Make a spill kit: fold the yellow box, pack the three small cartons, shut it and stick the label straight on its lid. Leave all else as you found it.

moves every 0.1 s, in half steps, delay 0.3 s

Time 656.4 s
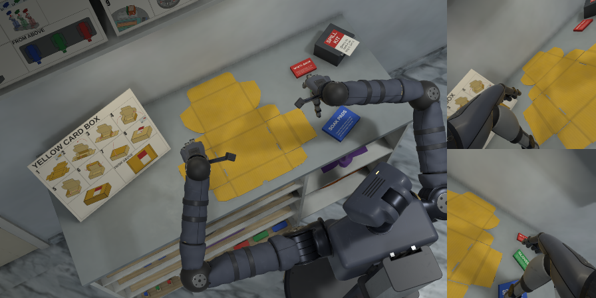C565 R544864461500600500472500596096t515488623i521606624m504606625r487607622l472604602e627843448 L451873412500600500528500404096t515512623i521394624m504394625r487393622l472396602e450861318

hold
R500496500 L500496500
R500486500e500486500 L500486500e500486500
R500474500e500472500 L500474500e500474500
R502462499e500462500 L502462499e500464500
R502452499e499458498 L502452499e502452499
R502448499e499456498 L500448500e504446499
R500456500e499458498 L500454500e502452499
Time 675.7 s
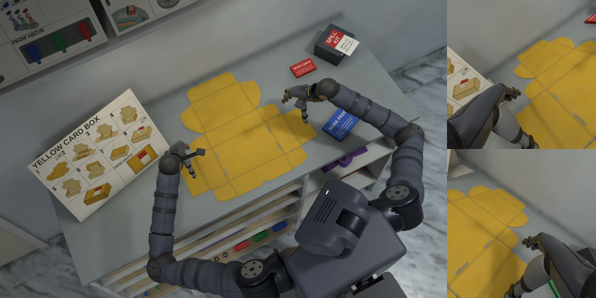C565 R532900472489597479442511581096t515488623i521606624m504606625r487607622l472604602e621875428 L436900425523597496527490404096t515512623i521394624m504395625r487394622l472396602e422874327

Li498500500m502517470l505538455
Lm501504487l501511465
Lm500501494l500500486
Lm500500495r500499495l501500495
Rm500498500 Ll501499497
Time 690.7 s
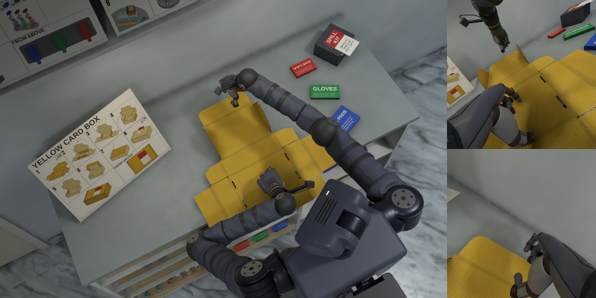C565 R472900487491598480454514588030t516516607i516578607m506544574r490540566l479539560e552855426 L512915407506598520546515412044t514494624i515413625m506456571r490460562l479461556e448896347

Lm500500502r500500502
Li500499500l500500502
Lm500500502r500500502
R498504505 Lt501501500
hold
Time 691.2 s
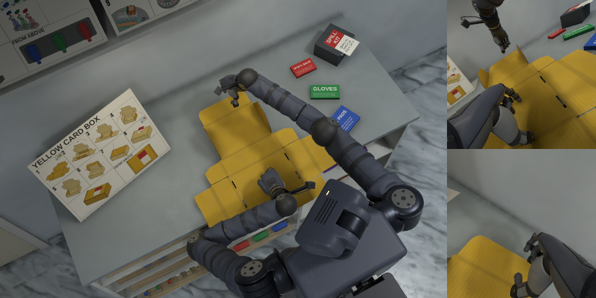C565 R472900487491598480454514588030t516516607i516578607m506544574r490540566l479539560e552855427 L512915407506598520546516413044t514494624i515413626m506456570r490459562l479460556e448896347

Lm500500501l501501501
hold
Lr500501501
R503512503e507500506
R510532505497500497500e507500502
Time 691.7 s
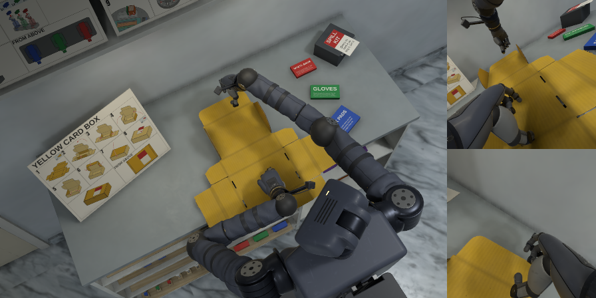C565 R472900487491598480454514588030t516516607i516578607m506544574r490540566l479539560e551854426 L512915407506598520546515413044t514494624i515413625m506456572r490459564l479461558e448896347

R515546507494500496500e499500498
R515550505492500497500e493500494
R513536501492500497500
R511516494492500497500
R510504488492500497500
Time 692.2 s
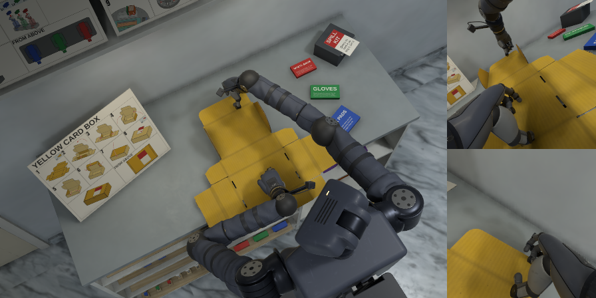C565 R474907488493597477454517587030t516516607i516578607m506544574r490540566l479539560e551854426 L512915407506598520546516413044t514494624i515413625m506456573r490460565l479461558e448896347

R511500483495500498500
R509502484503500501500
R506504489515500507500e568530527
R503512492522500513500i501493499m500499499 L497518503497500499500
R502524493520500514500i501492499 L495518504492500497500
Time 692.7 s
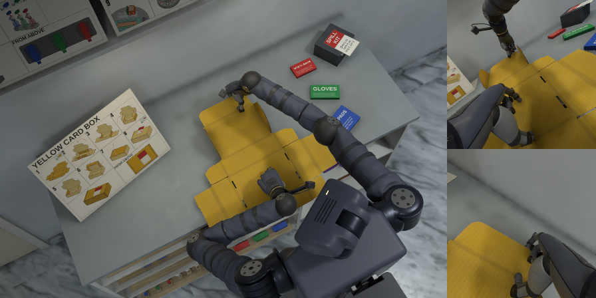C565 R477910485495596473455522586032t516516607i515583608m506544575r490540566l479539560e554856428 L512915407506598520546515412045t514495624i515414625m506456573r490460565l479461558e448896347

R500532494517500511500i501491498m500499499 L494520507488498496500
R498532494519500510500t500499500i502490497m500499499 L496520506488498496500
R500534494519498510500i502489497 L495520504487500494500
R500534494519498512500i502489497 L495520504485500493500e496496500
R500524494522500513500i502488496 L497520503487500494500
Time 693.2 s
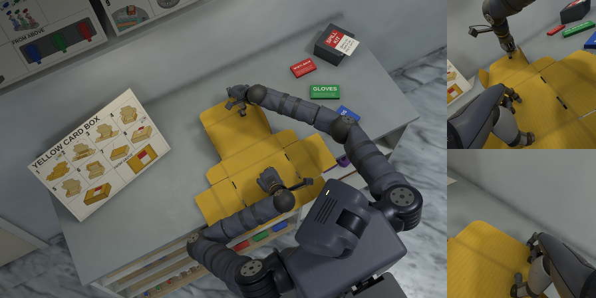C565 R478914485486599490454502589032t516516607i515584609m506544574r490540566l479539560e568864432 L511915408509599514546508412045t513496624i515415625m506456573r490460565l479461558e448896347

R499510492525500514500i502488496 L496518501490500497500
R499500492530500516500i502488496 L497520499490500497500
R499500492530498516500t500499500i502488495m500501500 Lt500501500i500495501m500500502r500500501l500500501
R499500492527498515500i502488495m500501501
R499502492525498514500i502488495 Li500494500
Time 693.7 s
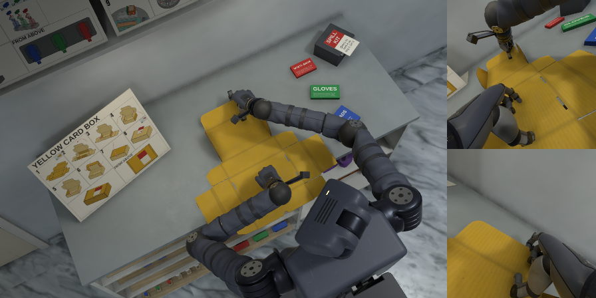C565 R477918485476596510455479587031t516516607i516581608m506542573r490540566l479539560e576871432 L511916408514599505546498411044t515495624i515415625m506456573r490460565l479461558e448894349

R498504494519498512500i502488495e519522493 Li501493500
hold
Ri502489495 L494520502i501493500
Rt499498500m500502503
Li501493500
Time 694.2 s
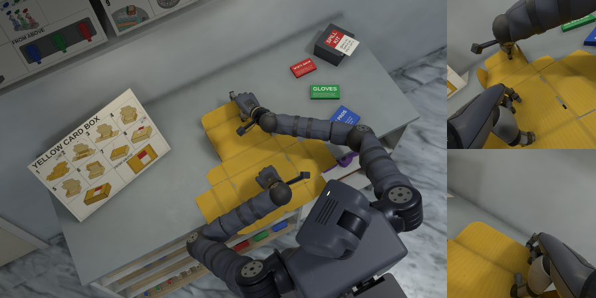C565 R478916485465589529458458580029t516516607i516579608m506541572r490540566l479539560e582878430 L512916408514599505546498411046t515496624i515413625m506456574r490460566l479461559e448895349

R503506490500500500500t500497500i502489494m500503503 Li501492500
R515498477492500497500t500497500m500503504
R521490466485500493500m500504504 Li500491499
R523486464479500491500t500501500m500504504 Li500489499
R523490464476500488500i503484494 Li500488499
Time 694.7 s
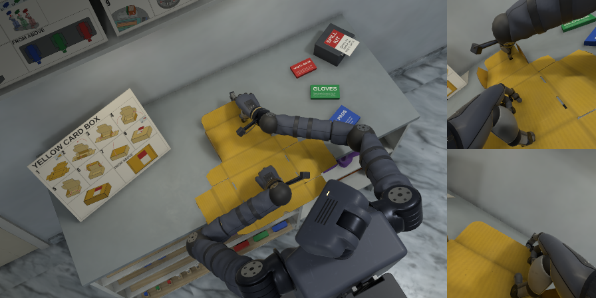C565 R478915483466590528458459581031t516515607i516580608m506543573r490540566l479539560e583878430 L511916408514599505546498411046t515496624i515414626m506456574r490460566l479461559e448895348

R521496464473500487500i503481493
R519504467474498488500i503479493 Li500489499
R520512469477498490500i503479493 Li500488499
R513516478482498492500i502486494 Li500488498
Ri501493498m500500501
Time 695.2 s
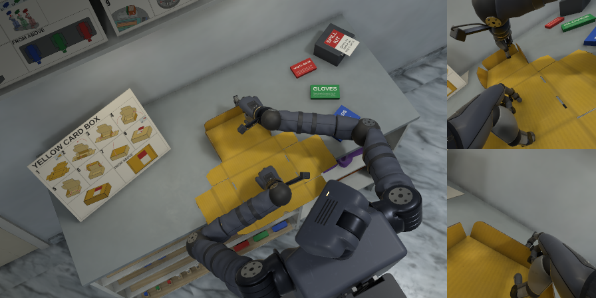C565 R484910473476596511456479587032t516515607i516581607m506544574r490540566l479539560e586873433 L511916408514599505546498411046t515496624i515413626m506456574r490460566l479461559e448895348

R498488511495500498500i500498500m500498498
R494458534489500494500i499501501m500497497e477458513
R511442539485500493500i499504502 Li500487499
R546450525487500494500i498507504
R576470508487502494500i498509504
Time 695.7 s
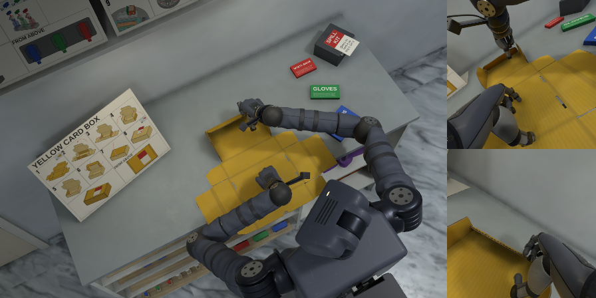C565 R486909470481598499454492589025t516515607i518566602m506545576r490540566l479539560e587871434 L512916408514599505546498411047t515496624i515412625m506456574r490460566l479461559e448895349

R583478488483502496500i498508503 Li500491499
R578490468480504497500i499505501
R568502455478506498500e567502496 Li501492499
R560516445475506497500e562502494 Li501493499
R554526441476506498500
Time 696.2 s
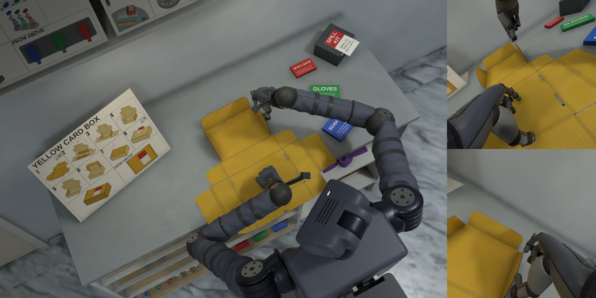C565 R502898471486598486455506589030t516515607i516577607m506544574r490540566l479539560e596864437 L512916408514599505546498411049t515496624i514408625m506456574r490460566l479461559e448894348

R540544446480506499500 Li501494499
R514566454
R499564468 Li501495500
R496534489497500499500
R496510501
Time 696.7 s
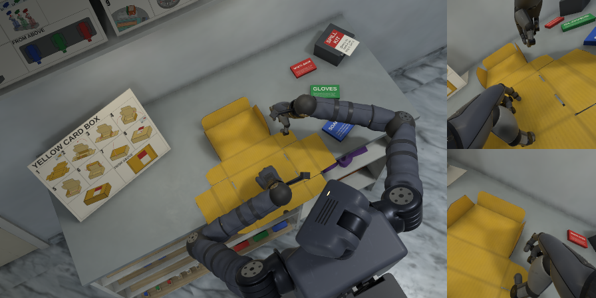C565 R517905455485594469461523589030t516515607i516578607m506544574r490540566l479539560e612866435 L512916408514599505546498411048t515496624i515408625m506456574r490460566l479461559e448895348

Li500495500
hold
Li500496499
hold
R498504505
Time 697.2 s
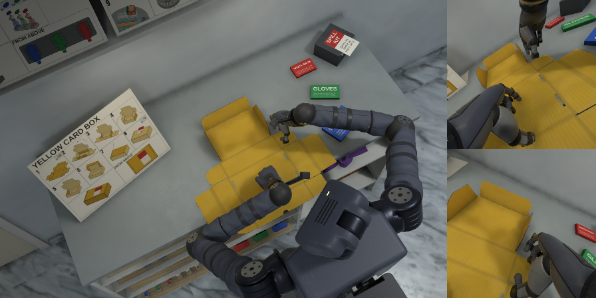C565 R516911452486594468461524589031t516515607i516578607m506544574r490540566l479539560e613870433 L511916408514599505546498411048t515496624i515409626m506456574r490460566l479461559e448895348

hold
Li500497500
hold
hold
R499504503
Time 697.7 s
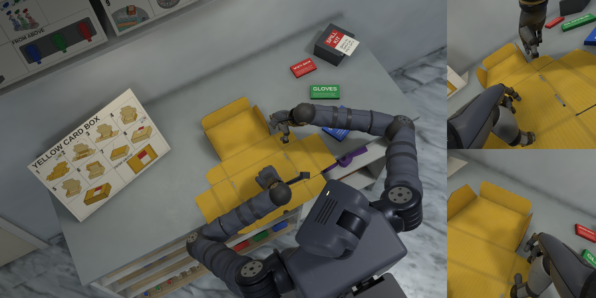C565 R516911452486594468461524589031t516515607i516578607m506544574r490540566l479539560e612870433 L511916408514599505546498411048t515496624i515409625m506456574r490460566l479461559e448895348

L496520501i500498501
Re501492497 Li501498501e498496490
Re501486497 Le499490485
Re500486496 L494522502e498486484
Re500486496 L496522501i501498500e498486484
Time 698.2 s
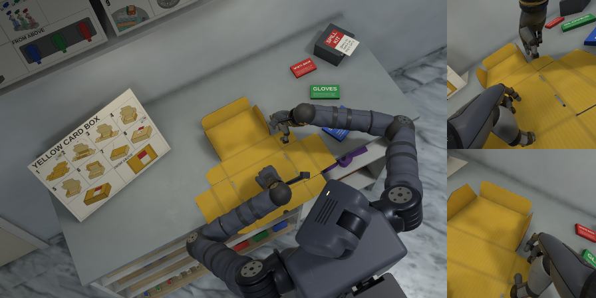C565 R516911452486594468460524589031t516515607i516578607m506544574r490540566l479539560e612870433 L511916408514599505546498411048t515496624i515410625m506456574r490460566l479461559e448895348

Re500484496 Le500482483
Re500482494 Le499478481
R499504503e500478494 Le501476480
Re500476494 Le501474480
Re499478492 Le501474480
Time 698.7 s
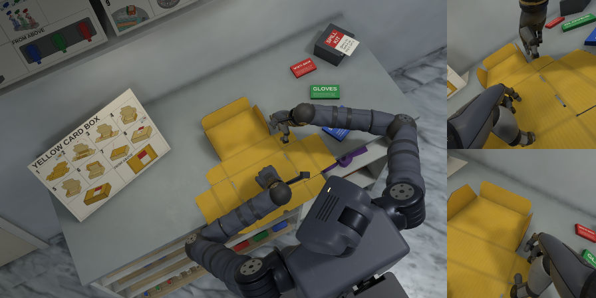C565 R516911452486594468461524589031t516515607i516578607m506544574r490540566l479539560e613866432 L511916408514599505546498411047t515496624i515411625m506456574r490460566l479461559e448890346

Re499478492 Le501472480
Re499476492 Le502472482
Re497476493 Le504472481
Re497476493 Le504470483
Re496474491 Le503470486
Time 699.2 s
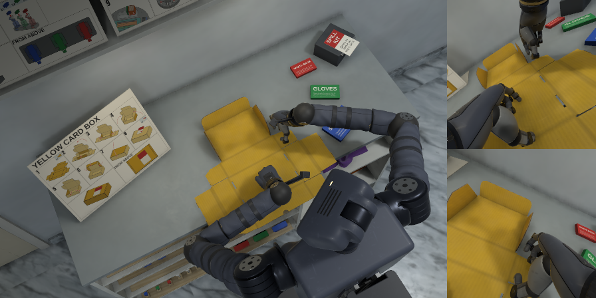C565 R516911452486594468460524589031t516515607i516578607m506544574r490540566l479539560e612860430 L511916408514599505546498411047t515496624i515411625m506456574r490460566l479461559e448882342

Re497474493 Le503470486
Re496476491 Le506470487
Re495476491 Le506470487
Re495474491 Le506468489
Re495478493 Le505474492
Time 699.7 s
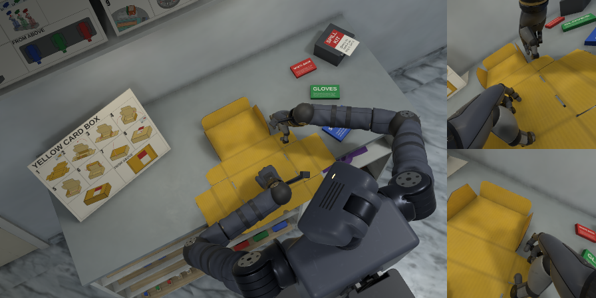C565 R516911452486594468460524589031t516515607i516578607m506544574r490540566l479539560e612853428 L511916408514599505546498411047t515496624i515411625m506456575r490460566l479461559e449874338

Re496484495 Le504480494
R500502504e499488496 L496520500e505486496
Re499490496 Le503490497
R499500503
R499500503
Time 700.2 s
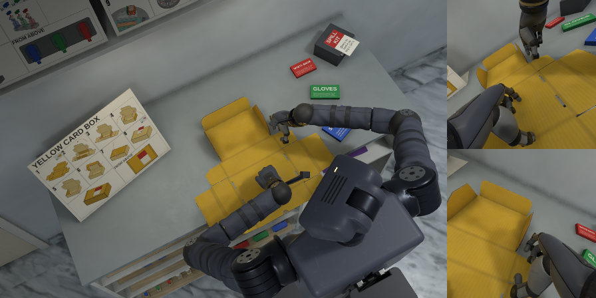C565 R516911452486594468461524589031t516515607i516578607m506544574r490540566l479539560e610847426 L511916408513599505546498411047t515496624i515411625m506456575r490460566l479461559e450866336

hold
hold
R495516504500498500500 L496518501496500500500
R493530503 L497518499501498502500
R490538502 L497516499505498502500
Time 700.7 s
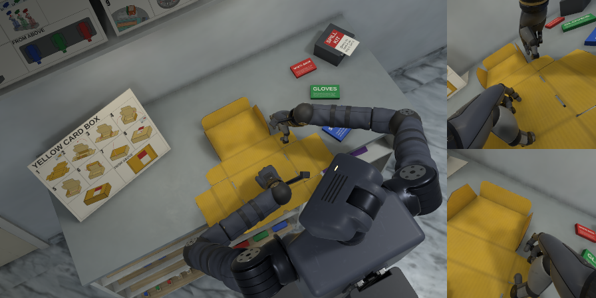C565 R516911452486594468461524589031t516515607i516578607m506544574r490540566l479539560e610846426 L511916408514599505546498411047t515496624i515411625m506456574r490460566l479461559e451865336

R491532499 L499514496509500507500
R499520492 L499514496512500510500t501499500
R506508487 L499514496514500508500t501499500
R509502484
R511504483 L496516500503500503500t501498501i499501500
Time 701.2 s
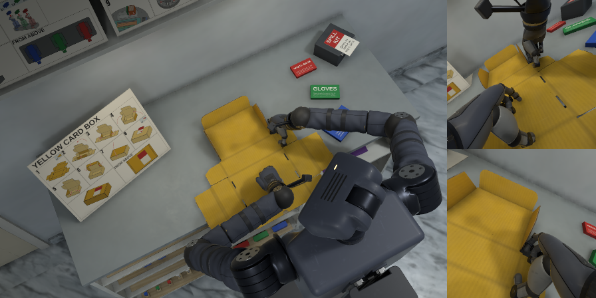C565 R514918452486594468460524588031t516515607i516578607m506544574r490540566l479539560e607848424 L511916408509599512547506412048t514497624i516410626m506456575r490460566l479461559e451866334

R508504486 Li499502500
R506504489 L496516501501500502500t501498501
R505502492498498501500 L496518501496500500500
R504500494i501496500 L494518502490498497500
R502496495501498502500 L494518502487498494500t502497500i500502500
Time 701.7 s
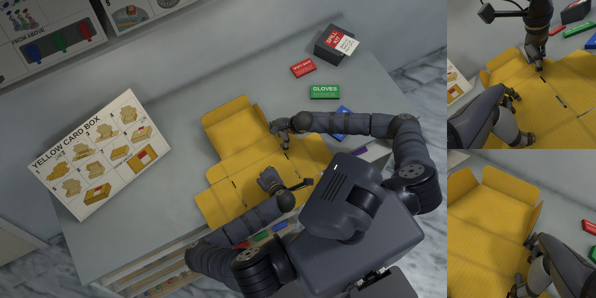C565 R516918449486594468460524588031t516516607i516581608m506544575r490540566l479539560e610849423 L511915408508598516546511412049t514497624i515409626m506456575r490460566l479461559e452866333

R502494495501498504500i501495499 L494518502484500491500e495490510
R502492493502498506500i501494498 L494520502482500492500
R502488493502498506500i501493498 L494520500485498493500t503496500
R503484492503498507500i501492497 Lt500499500
R505482490504496511500i501491497 Lt499501500i501501501
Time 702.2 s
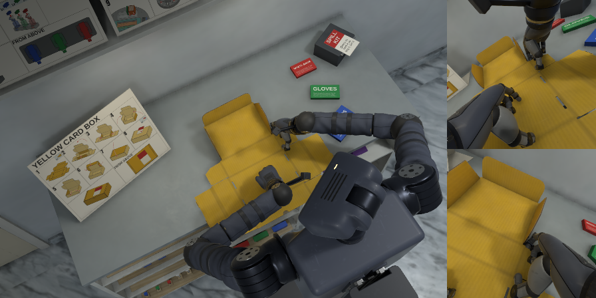C565 R517917448485594468458523588032t516515607i515582609m506544574r490540566l479539560e612849423 L511916409513599506546499411048t515497624i515410625m506456575r490460566l479461559e451865335

R503486490504496509500i501490496 Li501500501
Ri502490496 L496522495490500497500
Ri502489496
Ri502489495
R498502501500500500500i502488495 L498500501500500500500i501499500
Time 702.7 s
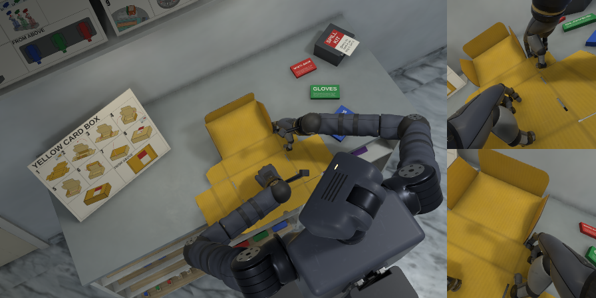C565 R518914447480593471454517587032t516515607i515582609m506543574r490540566l479539560e616848422 L511915409514599505547497412046t515495624i515412625m506456575r490460566l479461559e451864336

hold
R499498498i502490495 L499504503i501497500
Li501496500
Rm500501502 L498508501i501495500
Li501495500
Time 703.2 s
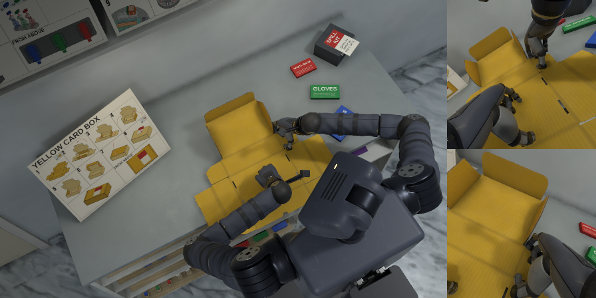C565 R518914447480594471455518588030t516515607i516578608m506543573r490540566l479539560e616848422 L511915409514599506547499412045t515495624i515414625m506456575r490460566l479461559e451865336

Li501494500
Rm499502503
R501492487500498506500 L496522500490500497500i501493500
R503482475502496512500 L493534498485500495500
R506478470504494516500 L494534496i501493500
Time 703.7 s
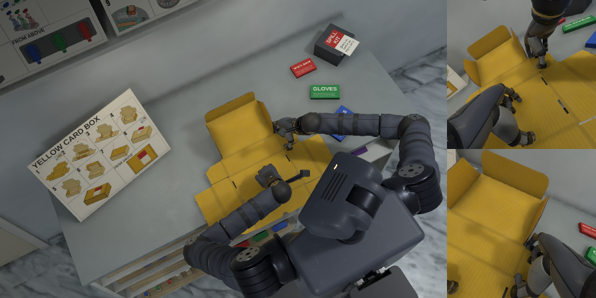C565 R518914447480594471455517588030t516515607i516578607m506543573r490540566l479539560e617848422 L511915409514599506547498412046t515495624i515413625m506456575r490460566l479461559e451864336

R508480469505492518500 Li501492500
R509486467502490516500i502489495 Li501492500
R511490466497490514500m501501502 Li501492500
R512494463494492513500i502489495r499500500 L492532497488500496500
R513498461492492512500
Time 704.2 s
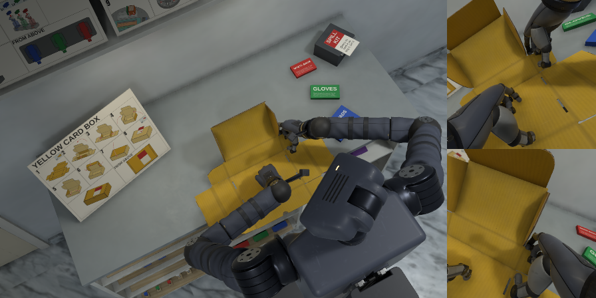C565 R521909442471592474450509586031t516515607i516580608m505544575r490540566l479539560e624848420 L511915409515599504547497412046t515495624i515412625m506456575r490460566l479461559e451864336

R514504465491492510500 Li501492500
R512510470492494507500i501492497m500499500 Li501492500
R509512477493496505500i501492498r500501500
R504514488
R494514511496500495500i501493499m500500499
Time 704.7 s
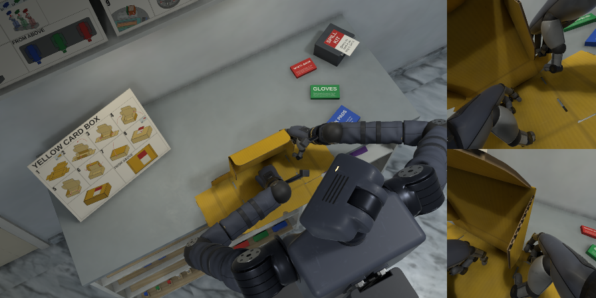C565 R524906434464588470444505583030t516515607i516577606m506544576r490540566l479539560e633846416 L512915409515599504547497412047t515495624i515411625m506456575r490460566l479461559e451865336

R482514532500504489500i500494499
R474520544501508487500i500496500
R474528549501510485500i500498501r500501501e450508521
R477530545495504481500i500500501e446500527
R480534544489500476500i499501501e443494530
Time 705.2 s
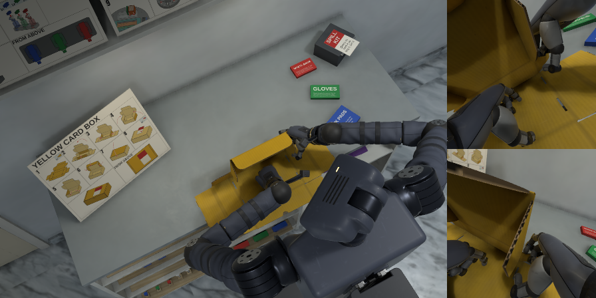C565 R523906436466590472445505584027t516515607i517573605m506544574r490540566l479539560e632846416 L512915408515599504547497412047t515495624i515410626m506456575r490460566l479461559e451865336

R484538542484498476500i499500500 Li500499500
R487540539484496476500i499500500m500499501 Li500504500
R495530526i500499500r500501501 Li500506500
R504516509493500494500 Li500507501
R507508502i500499499r500499500 Li500507501
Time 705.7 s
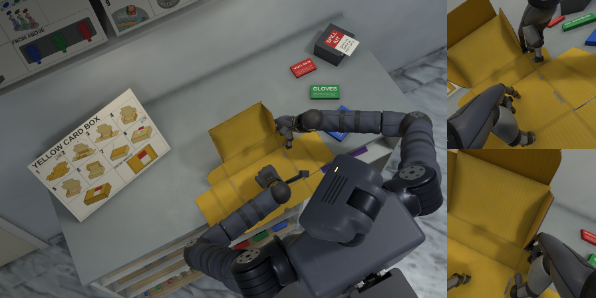C565 R516910447481593469449518584030t516515607i516577607m506544574r490541566l479539560e617846424 L511916409515599504547497412051t515495624i516402625m506456575r490460566l479461559e451865335

Li500508501
Li500510502
L496528495t500504500i500507502
R498504507 L496522495t500513500i500498502
R495500515 L495514493t500516499i500495501
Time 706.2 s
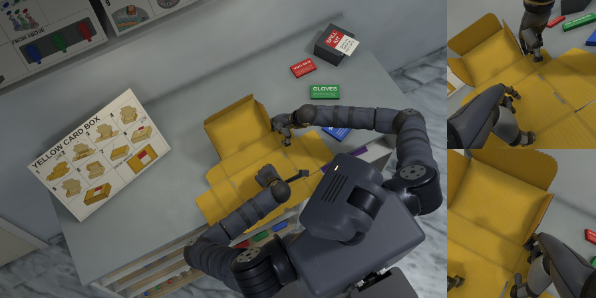C565 R516912449486593466449523583030t516515607i516578608m506543575r490540567l479539560e612845425 L511916409515599504547497412050t515495624i515404624m506456575r490460566l479461559e451865336

R494498517 L493492498493500498500i500492499
R493498515m500501500 L492468507501502502500i500492497e486486509
R495500508i500501501 L491460516513504506500
L492472518525504510500i500497499
L494482517530506512500i500499500
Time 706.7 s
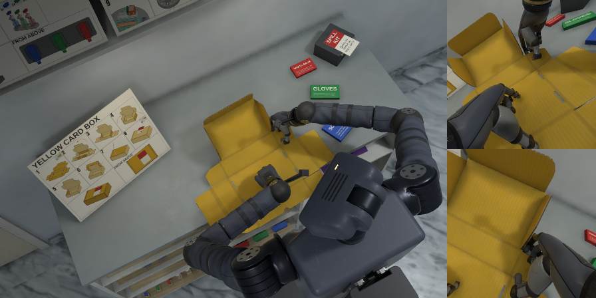C565 R515912451486593465449524583029t516515607i516577607m506543575r490540566l479539560e611845426 L511914409514599503546496412069t515511623i515398625m506456575r490460566l479461559e451864335

Ri500501500 L496484519533506513500
L493484522533506513500
L491486521533506513500e495500493
L491486521534506515500e494498496
L493486520534506515500
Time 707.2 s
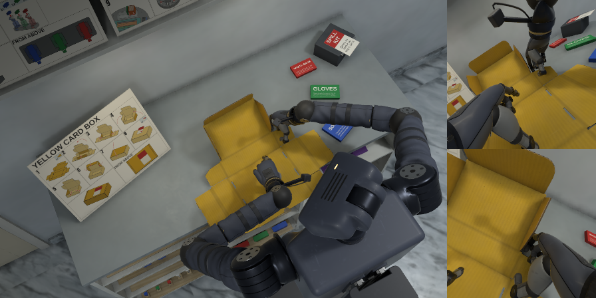C565 R515911452486593465449524583030t516515607i516578608m506544575r490540566l479539560e610845426 L508907415505596527541523412072t515512623i515394623m506456575r490460566l479461559e449863335

L493486520533506513500
L493488520533506513500
L496494512534504515500
L499502503533502513500e511510494
L502512495532502511500
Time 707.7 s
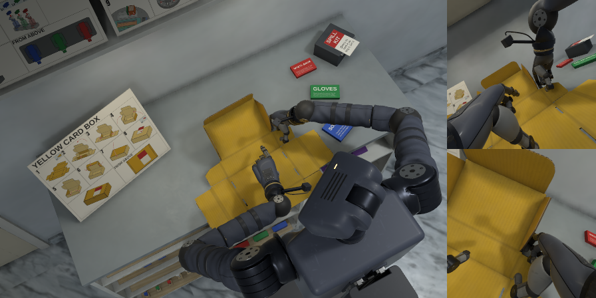C565 R515911452486593465449524583030t516515607i516578608m506544575r490540566l479539560e610845426 L506902422495583555531554422072t515512623i515394623m506456575r490460566l479461559e448863333

L505520490530500510500
L506530487523500509500
L503534490517500506500
L500524496
L498520501t500505498
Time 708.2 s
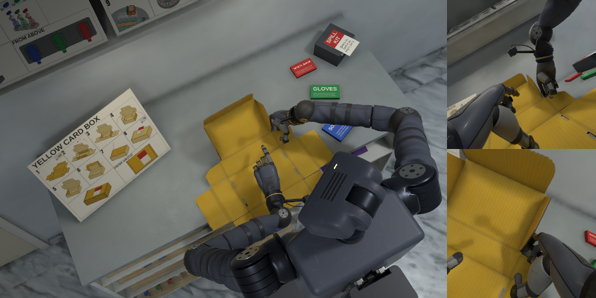C565 R515912452486593465449524583030t516515607i516578608m506544575r490540566l479539560e610845426 L506904422487563577522577440072t515512623i515394623m506456575r490460566l479461559e451867330

Lt500510497
Lt500513496
Lt501515496
Lt501516495
Lt501517494
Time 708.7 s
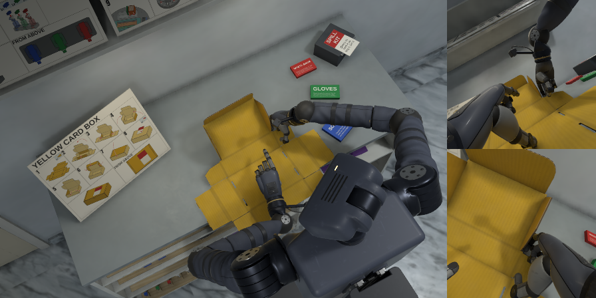C565 R515911452486593465449523583030t516515607i516578608m506544575r490540566l479539560e610845426 L507906420487559580521580444063t515503625i515394623m506456575r490460566l479461559e454869329

Lt501518493
Lt503519493
Lt502519493
Lt500519493
Lt503519493
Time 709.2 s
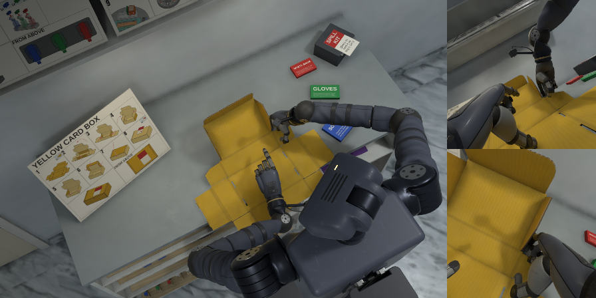C565 R515911452486593465449523583030t516515607i516578608m506544575r490540566l479539560e610845426 L506906421486558580521581445065t514505624i515394623m506456575r490460566l479461559e454868329

Lt503520493
Lt504520492
Lt503521491
Lt502521491
L498518501t500522491
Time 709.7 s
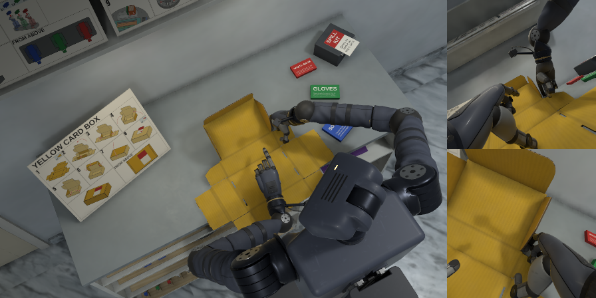C565 R515911452486593465449523583030t516515607i516578608m506544575r490540566l479539560e610845426 L506905421486558580521581445066t515506624i515394623m506456575r490460566l479461559e454868330

Lt501522490
Lt502523490
Lt502524490
Lt500524489
Lt502525489
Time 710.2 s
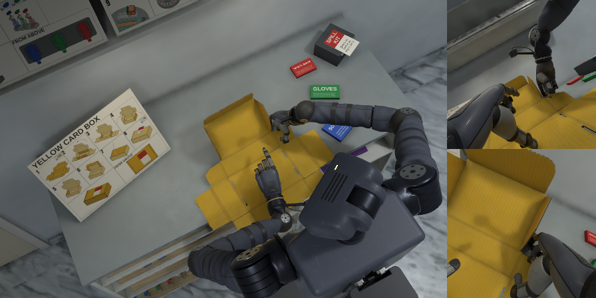C565 R515911452486593465449523583030t516515607i516578608m506544575r490540566l479539560e610845426 L506905421486558580521581445067t515507624i515394623m506456575r490460566l479461559e454868330

Lt502526488
Lt501526488
Lt503526487
Lt500527486
hold
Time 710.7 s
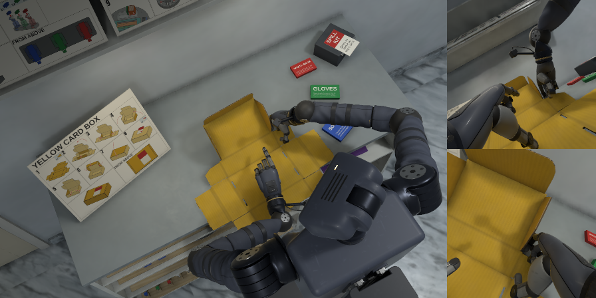C565 R515911452486593465449524583030t516515607i516578608m506544575r490540566l479539560e610845426 L506905422486558580521581445068t515508624i515394623m506456575r490460566l479461559e454868330

Lt500527486
Lt500528486
Lt500527486
Lt501526487
hold
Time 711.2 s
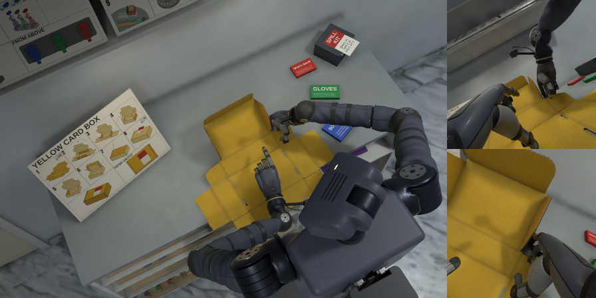C565 R515911452486593465449524583030t516515607i516578608m506544575r490540566l479539560e610845426 L506905422486558581521581445069t515509624i515394623m506456575r490460566l479461559e454868330

Lt500525488
hold
Lt501524488
hold
hold
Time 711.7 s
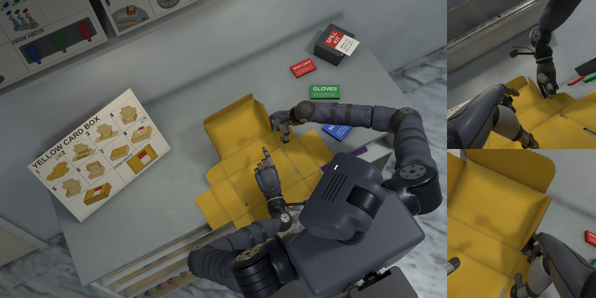C565 R515911452486593465449524583030t516515607i516578608m506544575r490540566l479539560e610845426 L506905422486558580521581445069t515509624i515394623m506456575r490460566l479461559e453868330

Lt501524488
Lt501524489
Lt501523489
Lt501523490
Lt501523490
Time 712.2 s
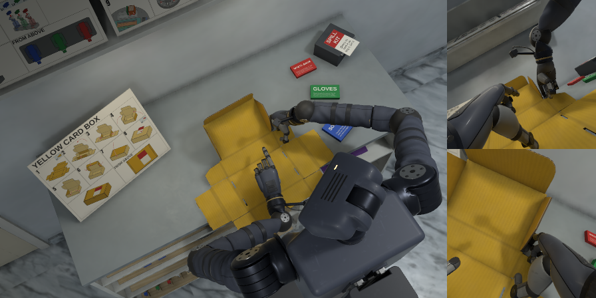C565 R515911452486593465449524583030t516515607i516578608m506544575r490540566l479539560e610845426 L506905422486558580521581445069t516509624i515394623m506456575r490460566l479461559e453868330

Lt501522490
hold
Lt501523489
hold
hold
